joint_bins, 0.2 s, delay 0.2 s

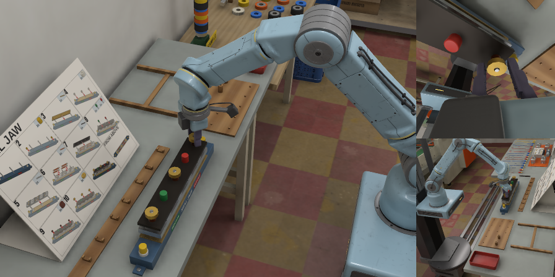R joints -15 38 -16 93 -4 60 -64, 605 42 109, 0 0 -100, 67 -75 0, 34. Torso joints 505. Base. Camera 238 988 1003, 25 -71 -66, -94 -33 0

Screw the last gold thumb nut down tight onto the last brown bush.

145 127 149 129 113 127 54 121 128 128 128 128
